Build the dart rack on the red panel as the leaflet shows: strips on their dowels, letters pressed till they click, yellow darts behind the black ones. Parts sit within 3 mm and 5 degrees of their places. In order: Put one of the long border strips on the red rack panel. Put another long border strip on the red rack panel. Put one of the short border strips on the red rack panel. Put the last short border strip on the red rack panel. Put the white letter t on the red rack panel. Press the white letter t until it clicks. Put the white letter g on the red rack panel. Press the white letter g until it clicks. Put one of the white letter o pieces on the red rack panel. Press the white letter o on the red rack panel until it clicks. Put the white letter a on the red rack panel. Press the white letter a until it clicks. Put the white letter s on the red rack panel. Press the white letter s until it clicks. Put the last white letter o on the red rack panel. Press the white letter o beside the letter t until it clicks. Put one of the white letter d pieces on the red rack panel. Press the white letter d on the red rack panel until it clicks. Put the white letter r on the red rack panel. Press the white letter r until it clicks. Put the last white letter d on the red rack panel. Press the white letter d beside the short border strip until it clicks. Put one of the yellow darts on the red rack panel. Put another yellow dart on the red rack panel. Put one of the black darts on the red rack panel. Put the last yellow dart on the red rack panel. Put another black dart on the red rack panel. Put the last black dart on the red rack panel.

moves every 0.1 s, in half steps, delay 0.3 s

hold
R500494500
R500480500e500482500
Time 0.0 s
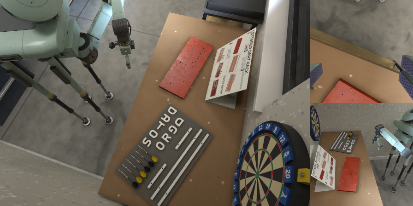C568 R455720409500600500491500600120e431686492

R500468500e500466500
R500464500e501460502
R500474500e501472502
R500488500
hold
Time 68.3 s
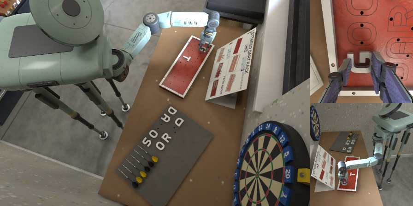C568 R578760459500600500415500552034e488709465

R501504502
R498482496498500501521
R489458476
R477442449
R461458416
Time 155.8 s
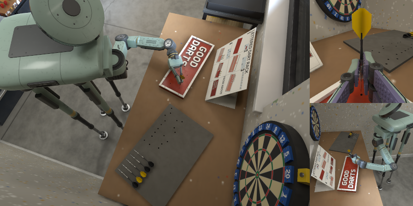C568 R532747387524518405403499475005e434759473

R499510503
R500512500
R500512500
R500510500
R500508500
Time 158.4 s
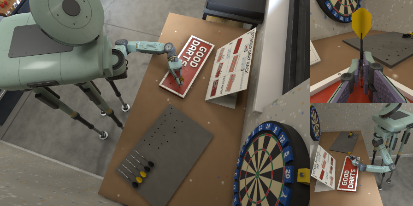C568 R532754387524512404403498476005e432767469

hold
hold
hold
hold
R497496499505500502500
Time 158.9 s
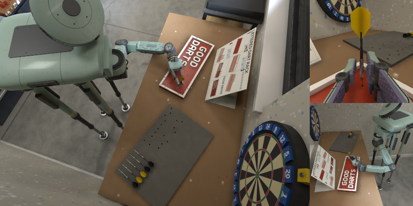C568 R532754388524512404403499476018e432767469

R496496500511500503500
hold
R498502501
hold
R500502500
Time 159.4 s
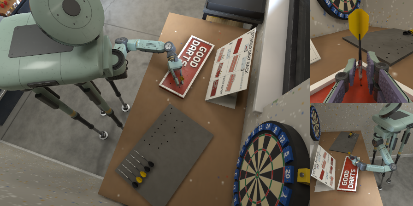C568 R531754388523517404403499476018e432764470

R500502500502500499482
hold
R500500500500500500500
hold
hold
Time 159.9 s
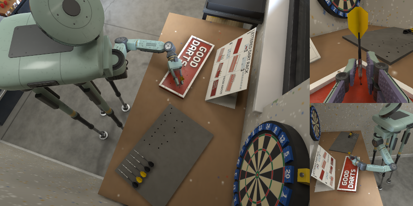C568 R531754388524518404403499476015e432763471

hold
hold
hold
hold
hold
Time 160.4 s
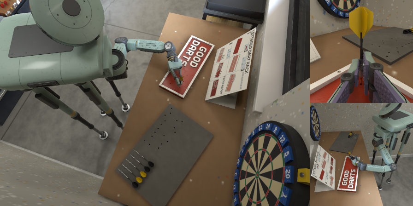C568 R531754388524517404403499476006e432763471

R500498500
R500494500
R501494497502500499500
R501496497
R502496499
R500496500
R502498499
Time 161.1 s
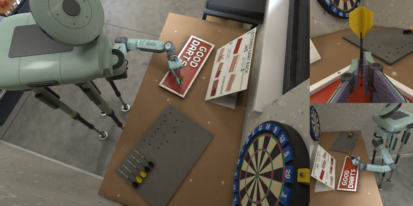C568 R531754388524517404403499476005e432763471

R503502501
R503506501
R503508501
R502508499
R502506499
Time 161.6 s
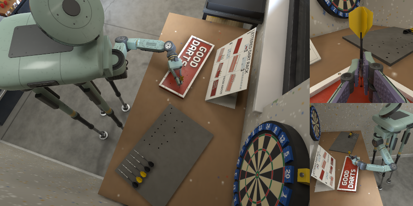C568 R532753388523518404403499476005e433762471

R502506499
R502504499
hold
hold
R503500496502500499500
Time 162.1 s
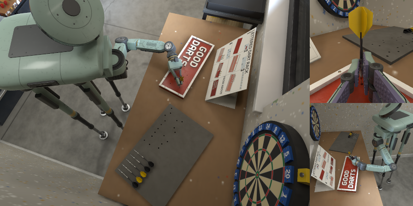C568 R532754388523518404403499476005e433763471

R503498496
hold
hold
R502502499
R502504499
hold
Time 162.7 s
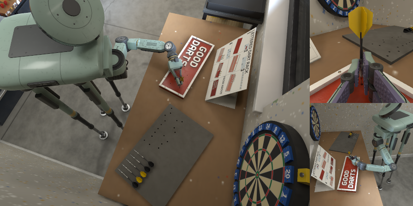C568 R532754388523519405403499476005e433762471

hold
R504500498
R504498498
hold
hold
R501502497
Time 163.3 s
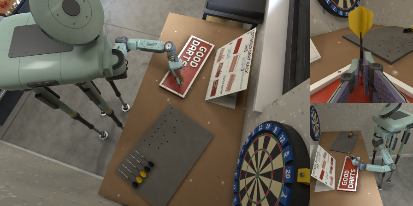C568 R532754388523519405403499476005e433763471

R501504497
R502504499
hold
hold
R500500500
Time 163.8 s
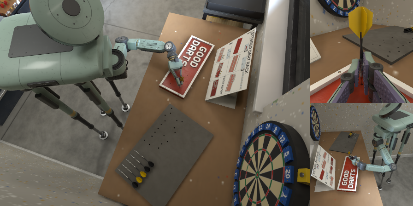C568 R532754387523519405403500476005e433763471

hold
hold
hold
R500500500500500500512
hold
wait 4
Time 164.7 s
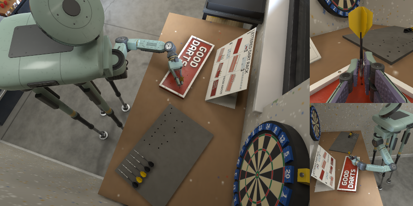C568 R532754387523518405403500476012e433763471

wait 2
R495496525
R485490547502500499500
R461470550507500501500
R438450536515502503500
R417432531523504506500
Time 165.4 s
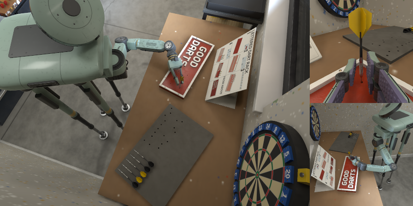C568 R531754391524519405403500476018e432763471

R410424526529508507500
R411422500532510508500
R427432467534512509500e490382524
R472466424538512507500e547372529
R519498392540512506500e613362528
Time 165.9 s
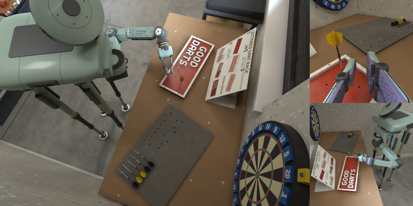C568 R512738400520537409402500479018e418748475

R544520380540512506500e658356510
R552526378541512505500e679346483
R554526377543512504500e688342448
R553526380542512502500e682348408
R554526377543512500500
